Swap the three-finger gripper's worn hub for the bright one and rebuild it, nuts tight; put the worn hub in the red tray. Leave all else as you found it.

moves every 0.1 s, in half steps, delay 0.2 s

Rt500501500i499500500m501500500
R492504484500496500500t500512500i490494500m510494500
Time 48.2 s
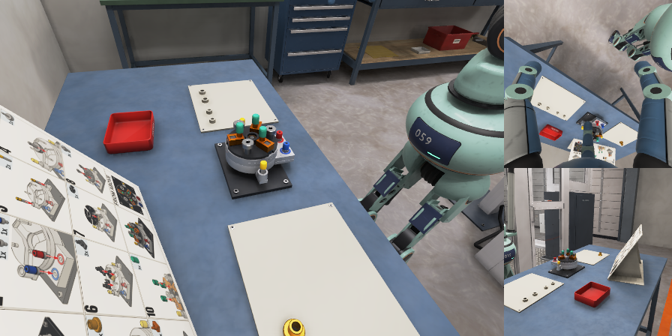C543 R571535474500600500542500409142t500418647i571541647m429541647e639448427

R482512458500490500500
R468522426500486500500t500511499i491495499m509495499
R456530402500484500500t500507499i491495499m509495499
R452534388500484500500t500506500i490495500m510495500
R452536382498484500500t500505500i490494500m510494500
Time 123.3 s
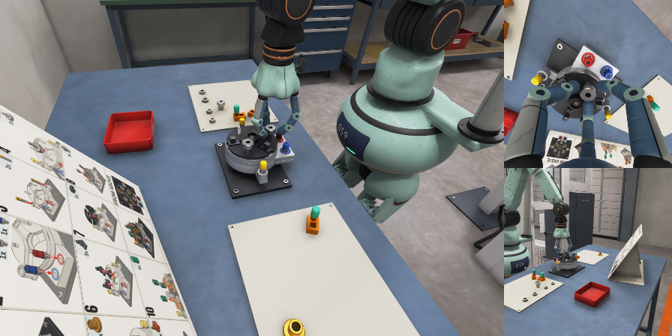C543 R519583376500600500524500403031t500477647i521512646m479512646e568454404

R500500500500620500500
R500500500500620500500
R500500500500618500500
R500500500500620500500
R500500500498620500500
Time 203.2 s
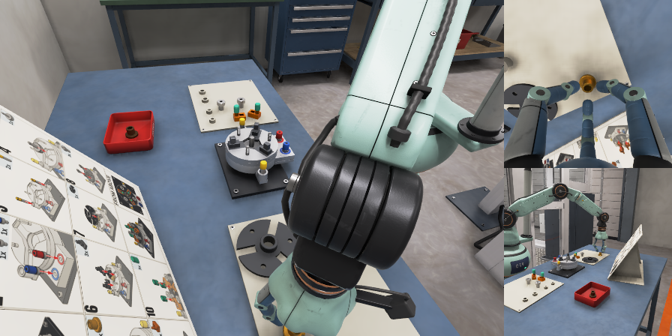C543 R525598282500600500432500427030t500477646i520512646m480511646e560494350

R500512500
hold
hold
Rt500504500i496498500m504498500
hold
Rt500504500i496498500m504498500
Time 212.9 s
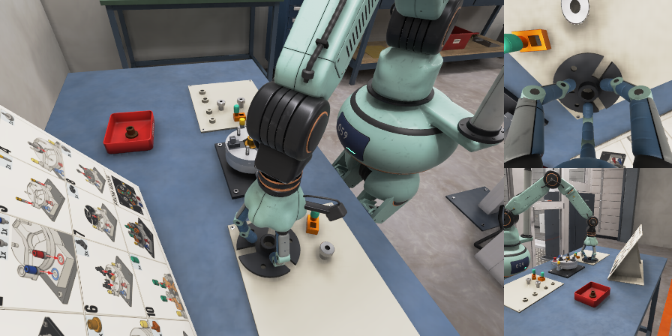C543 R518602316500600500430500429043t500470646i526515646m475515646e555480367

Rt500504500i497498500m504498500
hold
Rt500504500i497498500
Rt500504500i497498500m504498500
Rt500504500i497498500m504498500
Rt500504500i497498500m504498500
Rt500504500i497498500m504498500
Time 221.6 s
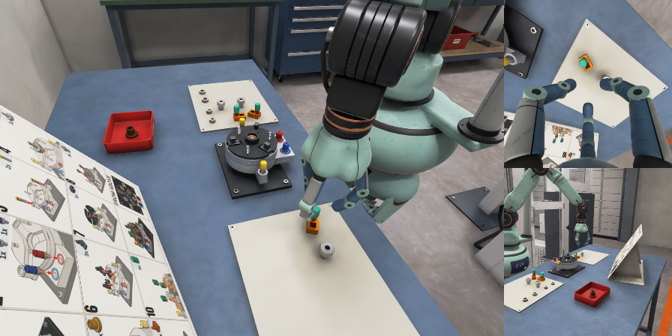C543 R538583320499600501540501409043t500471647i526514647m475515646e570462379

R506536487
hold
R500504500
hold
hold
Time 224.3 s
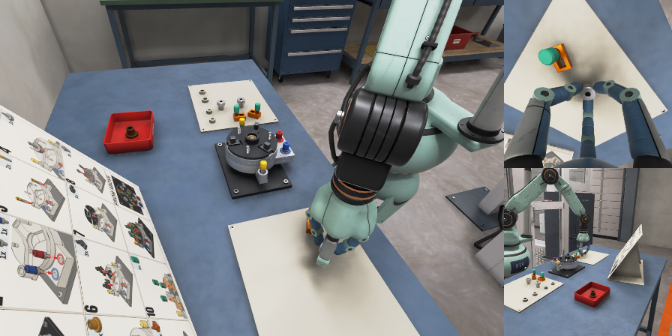C543 R542601313500600500553500415020t500481646i516509647m485509647e567473365

R486460520498464500500t500510495i486491492
R473450540498454500500
R455448563500448500500t500511495i486490492m515492492
R443452581502448500500t500513494i484489490m517491490
R438456589502448500500t500514493i482488489m519490489
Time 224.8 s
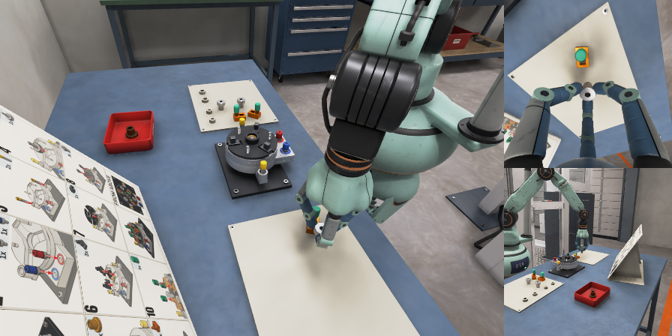C543 R538591319500600499576499436019t500482646i515509646m485508646e567468371

R438456591500448500500t500515492i481488488m520490488
R435456592500448500500
R435454592502448502500
R436456590502446502500
R438462587502448500500
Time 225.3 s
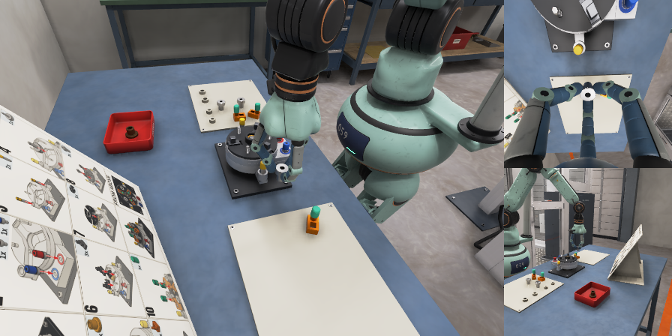C543 R521579343500600499598500479018t500482646i515509646m486508646e566459388

R446484576502450500500
R459508558502456500500
R478524531502472500500
R490526510
R498516502t500512495i483489491m516491491
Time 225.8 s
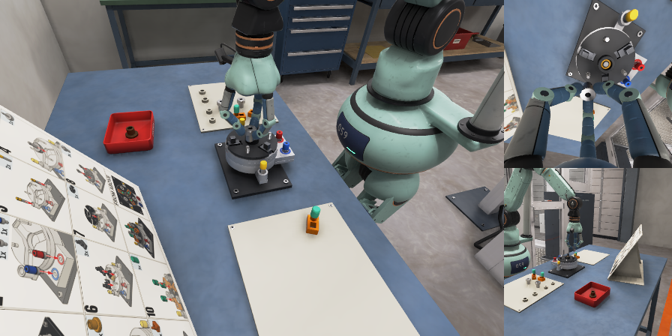C543 R507575363500600500597500523018t500482646i515509646m486508646e564457399

Rt500510496i486491493m513492493
hold
Ri486491492
hold
hold
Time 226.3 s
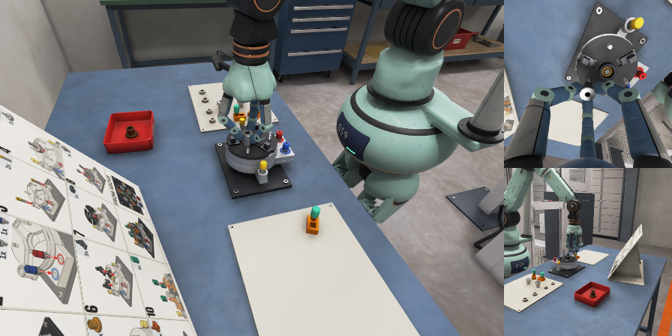C543 R507577363500600500597500525019t500482646i515509647m485508646e562458398

hold
R502508498
R502514498
R500514500
R500514500
R500514500
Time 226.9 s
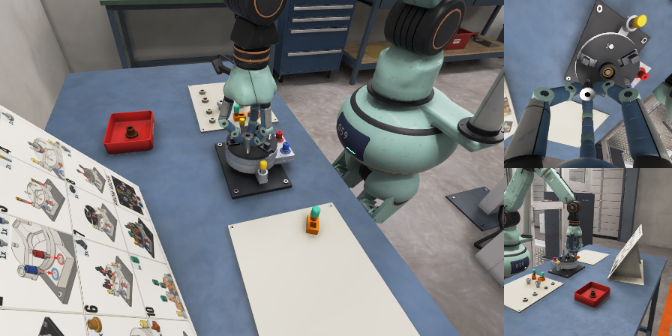C543 R507579363500600500597500525019t500482646i515508646m485508646e561458397

R500512500
R500508500
hold
Rt500512494i485489491m516492491
Rt500514493i483488489m518491489
R500502500500508500500t500515492i481487488m519490488
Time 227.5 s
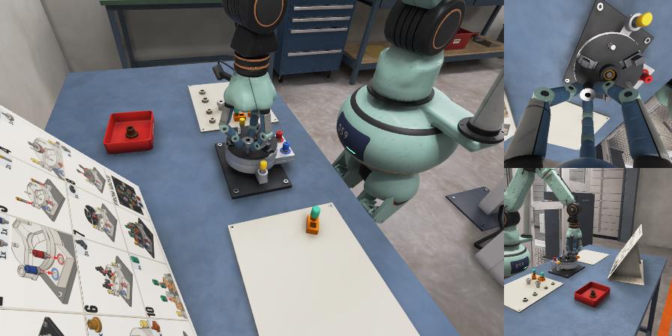C543 R507582363500600500597500525019t500482646i515509646m485508646e560459397

R500502500500550500500t500515493m519489488
R500502500500594500500
R500502500500614500500
R500502500500618500500
R500502500500622500500
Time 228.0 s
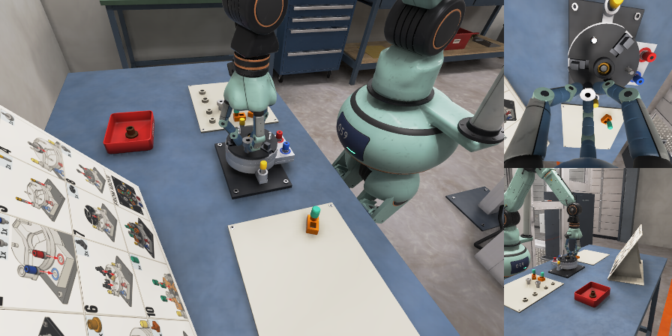C543 R507582363500600500598500479018t500482646i515508646m486508646e560459397

R500502500500620500500
R500502500500618500500
R500502500500620500500
R500502500500622500500
R500502500500622500500
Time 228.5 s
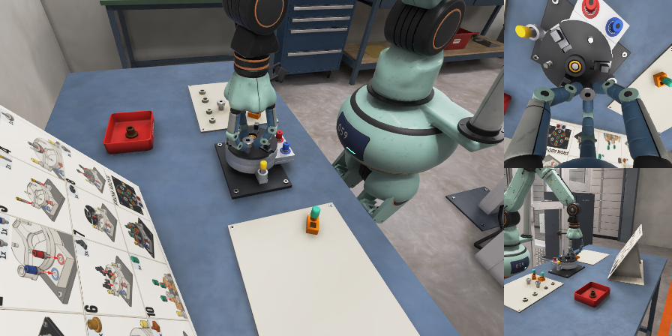C543 R507582363499600500524500403019t500482646i515508646m486508646e560459396

R500502500498620500500
R500502500498620500500i480489488m518489489
R500502500500620500500
R500502500500618500500
R500502500500618500500
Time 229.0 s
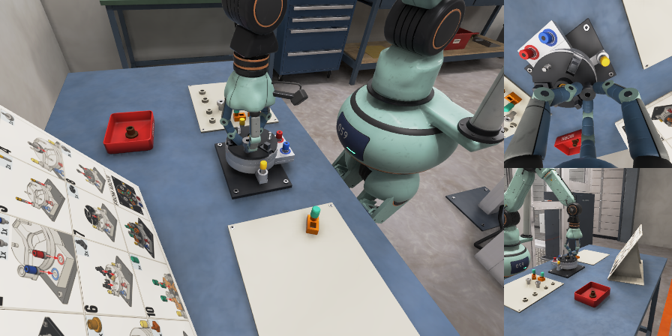C543 R507582363500600500422500438018t500482646i515508646m486508646e559460397

R500502500500620500500
R500502498500618500500
R500502498500618500500
R500502500500622500500
R500502500500620502500
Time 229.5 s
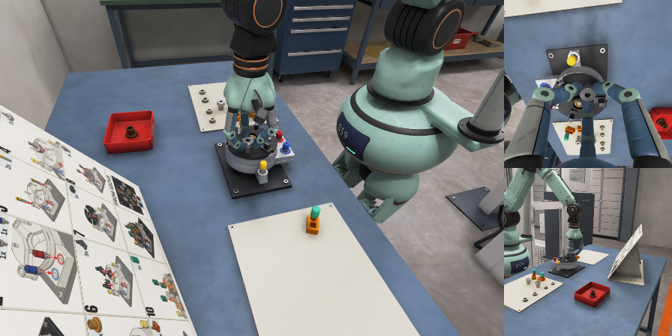C543 R507582363500600500409500542018t500482646i515509646m485508646e559460396

R500502498500620502500
R500502498500620500500
R500502500500620500500
R500502500500612500500
R500502500500570500500
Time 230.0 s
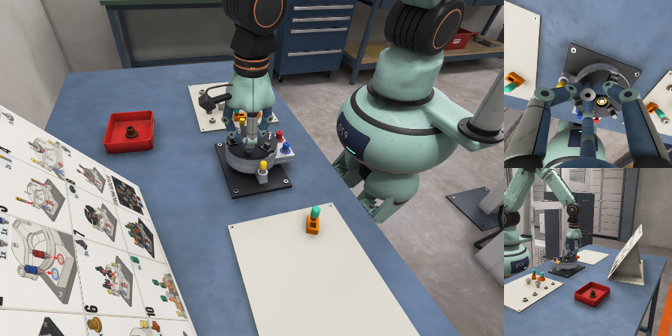C543 R507582363500600500499500600018t500482646i515509646m485508646e559460396

hold
hold
R498502500500500500500
hold
Rt500512495i486490492m514492492
R498502500500498500500t500504499i495497498m505497498
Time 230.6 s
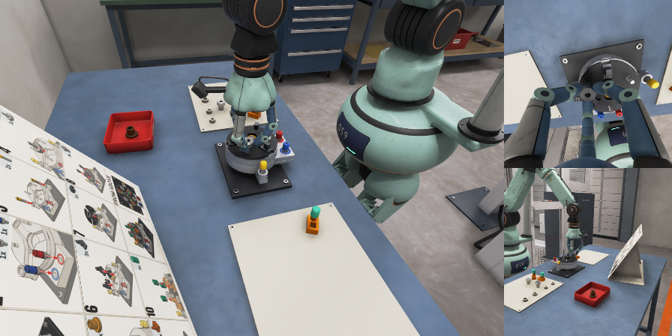C543 R507582363500600500541500591018t500482646i515509646m485508646e559460397

R500502500500496500500t500499500i501500500m499500500
R500502500500494500500t500497500i503502500m498501500
R500502500500486500500t500495500i504502500m497502500
R498502500500448500500
R500500500500406500500t500499500
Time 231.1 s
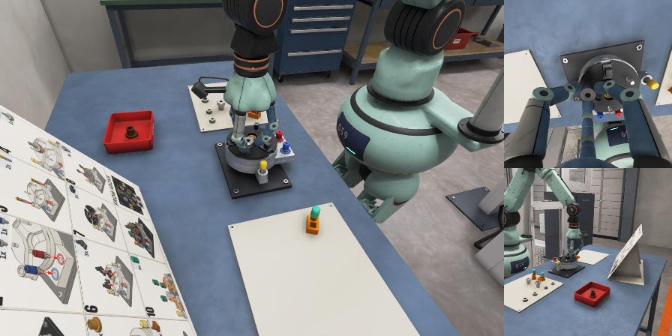C543 R507582363500600500538500593023t500480646i517510646m483509646e559460397

R500498500500384500500t500499500i502501500m498502500
R500496500500380500500
R500498500500384500500m498501500
R500498500500382500500m499501500
R500498500500382500500
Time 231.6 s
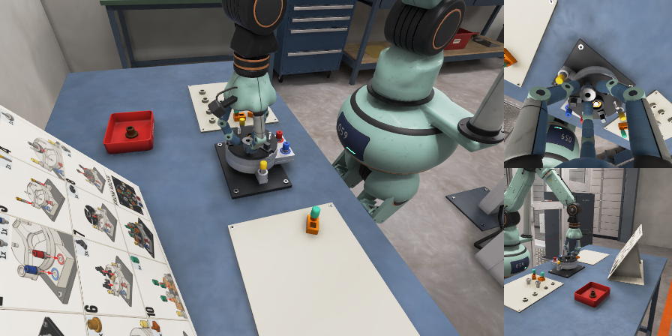C543 R507582363500600500449500586030t500477646i520512646m480511646e559460397

R500498500500380500500
R500500500500382500500
R500500500500380500500
R500500500500382500500
R500500500500382500500
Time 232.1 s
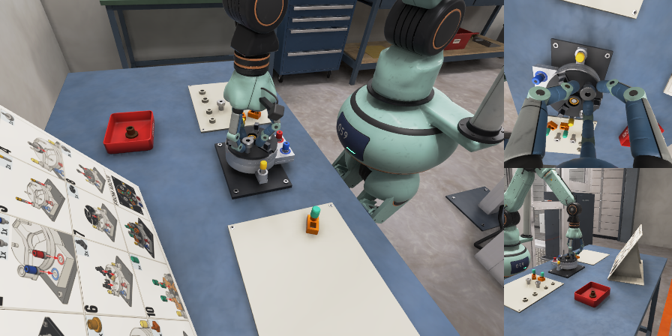C543 R507582363499600500400499493031t500477646i520512647m480512646e560459397

R500500500500380500500
R500500500502380500500
R500500500502382500500
R500500498500384500500
R500500500500382500500
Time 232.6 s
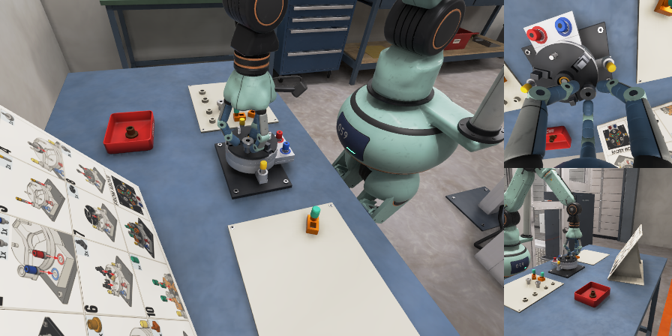C543 R507582363499600500463500407031t500477646i520512647m480512646e560459397

R500500500500380500500
R500500500500382500500
R500500500502380500500
R500500500502382500500
R500500500500382500500
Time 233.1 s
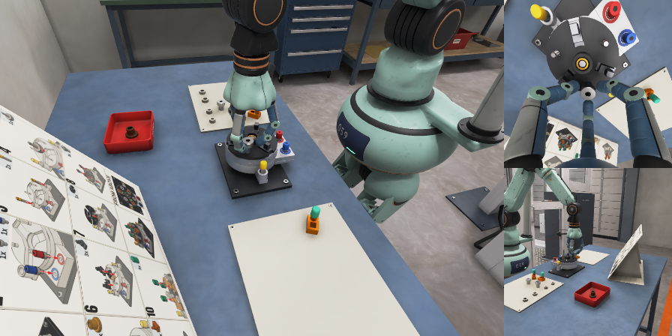C543 R507582363500600500567500426031t500477646i520512647m480512646e560459397

R500500500500382500500
R500500500500390500500
R500500500500432500500
R500500500500476500500
hold
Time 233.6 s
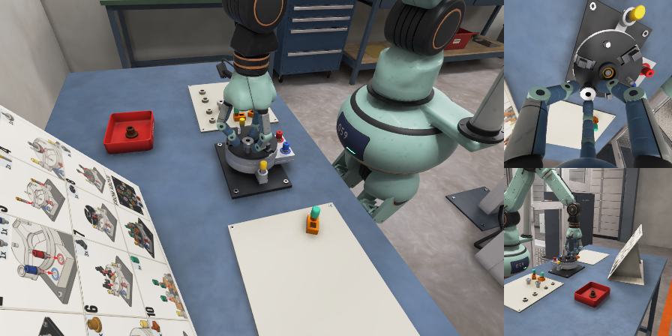C543 R507582363500600500598500520031t500477646i520512647m480512646e560459397

R500500500500500500500
Rt500505500i496497500m504498500
R500500500500502500500
Rm504498500
R500500500500504500500t500505500i496498500m504497500
Rt500501500i498499500m504497500
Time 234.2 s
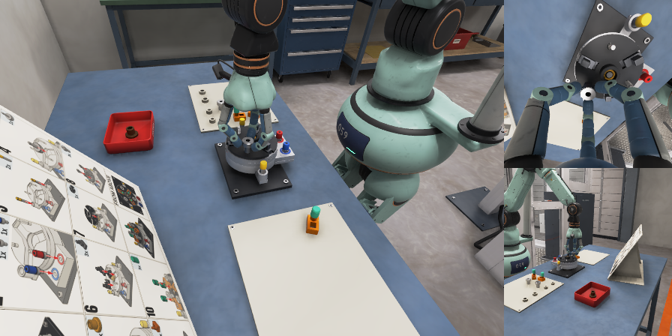C543 R507582363500600500597500524024t500481647i518510647m482511646e560459397

R500500500500504500500i499500500m500499500
R500500500500512500500t500506497i491495496m507495496
R500502500500550500500t500513494i485491491m514492491
R500502500500594500500m514492492
R500500500500614500500i485492491m514491492
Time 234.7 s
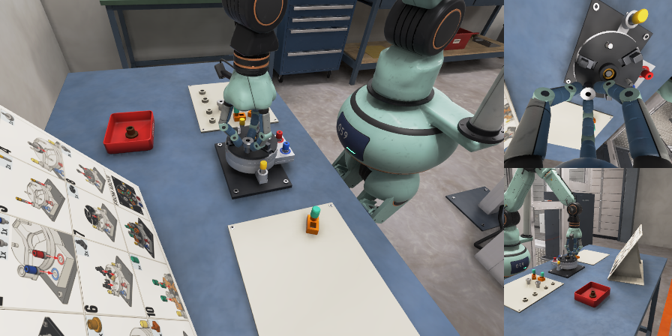C543 R507582363500600500599500514020t500482647i516509647m485509646e560459397

R500500500500618500500t500513493i483492490m515490491
R500500500500618500500t500515493i481491489m517489490
R500500500500618500500t500515492i480490488m518488489
R500498500500620500500
R500498500500618500500
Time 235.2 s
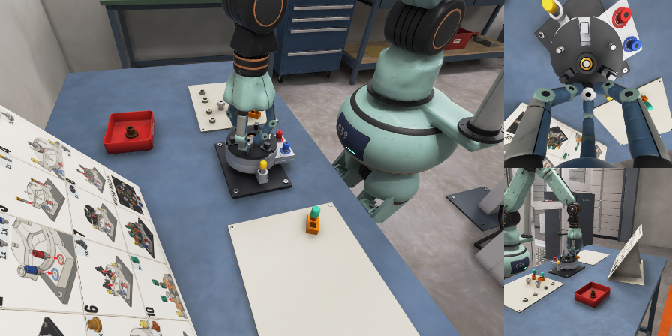C543 R507582363500600500560500420019t500483646i515508646m485509646e560459397

R500500500500618500500
R500500500500618500500
R500498498500618500500
R500498498500618500500
R500500500500618500500
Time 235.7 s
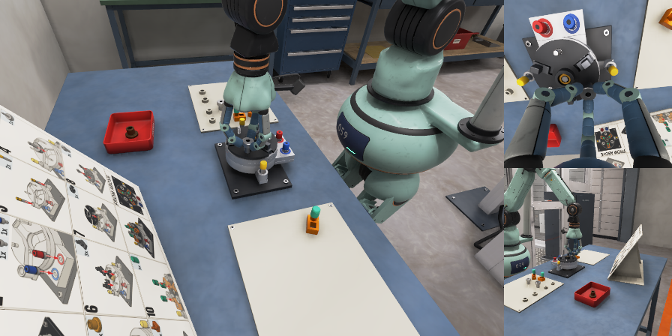C543 R507582363500600500455500411018t500483646i515508646m485509646e560459397

R500500500500620500500
R500498500500616502500
R500498500500618502500
R500500500498618500500
R498500500498620500500
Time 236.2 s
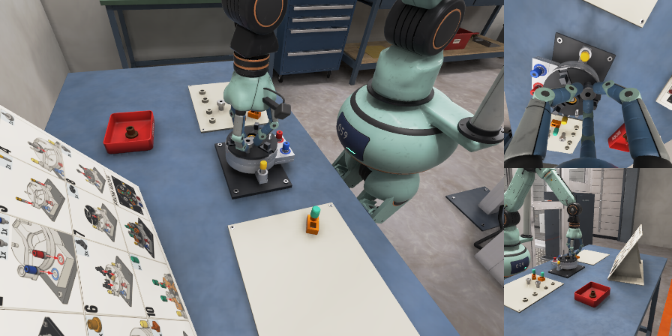C543 R507582363500600500400500500018t500483646i515508646m485509646e560459396

R500498500500618500500
R500498500500620500500
R500500500500618500500
R500500500500620500500
R500498500500618500500
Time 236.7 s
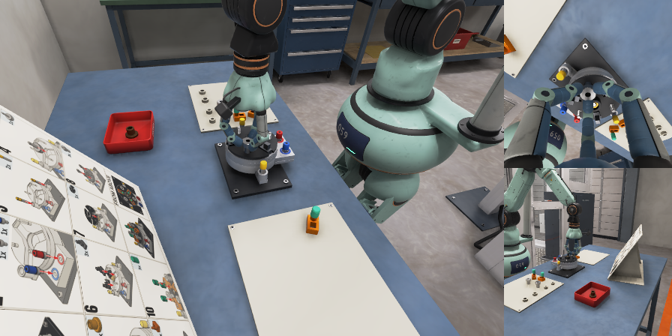C543 R507582363500600500457500590018t500483646i515508646m485509646e560459397

R500498500500610500500
R500500500500570500500
hold
R500498500502504500500
hold
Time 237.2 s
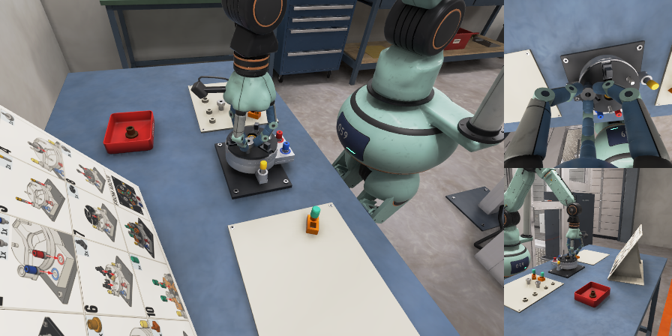C543 R507582363500600500540500592018t500483646i515508646m485509646e559459397

hold
hold
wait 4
R500498500500498500500t500508496i490495495m509494495
Rt500501500i499500500m501500500
R500498500500498500500t500498500i502501500m498501500
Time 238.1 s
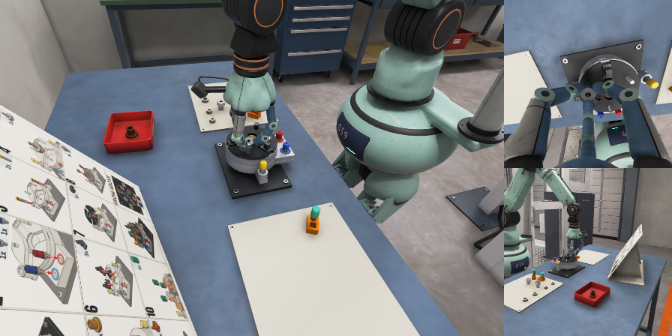C543 R507582363500600500540500592018t500483646i515508646m485509646e560460396

R500498500500488500500t500496500i503502500m497502500
R500498500500448500500i503501499
R500500500500406500500m498501500
R500500500500386500500t500498500i502501500m498501500
R500500500500380500500m498501500
